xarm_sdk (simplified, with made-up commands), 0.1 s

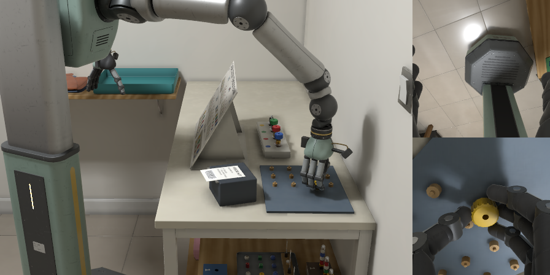R 188 -769 36, 0 0 -100, -98 18 0, 25, tips 0 -18 143, 23 15 145, 0 24 147, -23 14 145. L 454 170 137, 0 0 -100, 0 -100 0, 126, tips 0 76 145, 23 -74 147, 0 -74 147, -23 -74 147. Base. Camera -1171 -1075 721, 83 41 -37, 44 -90 -1
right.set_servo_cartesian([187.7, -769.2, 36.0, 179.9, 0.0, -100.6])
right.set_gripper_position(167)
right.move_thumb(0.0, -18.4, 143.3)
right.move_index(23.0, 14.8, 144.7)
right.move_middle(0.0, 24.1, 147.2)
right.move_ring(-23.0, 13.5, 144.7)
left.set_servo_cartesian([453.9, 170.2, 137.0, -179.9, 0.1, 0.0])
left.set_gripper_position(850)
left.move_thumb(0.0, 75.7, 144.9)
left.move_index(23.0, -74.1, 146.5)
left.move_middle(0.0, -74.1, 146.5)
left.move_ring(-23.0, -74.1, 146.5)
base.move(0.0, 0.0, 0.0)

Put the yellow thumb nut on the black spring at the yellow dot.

right.set_servo_cartesian([187.9, -769.5, 49.9, 179.9, 0.1, -100.6])
right.set_gripper_position(68)
right.move_thumb(0.0, -10.9, 141.3)
right.move_index(23.0, 13.6, 144.6)
right.move_middle(0.0, 10.4, 143.6)
right.move_ring(-23.0, 12.3, 144.3)
left.set_servo_cartesian([453.9, 170.3, 136.9, -180.0, 0.1, 0.0])
base.move(-0.1, -0.1, 0.0)
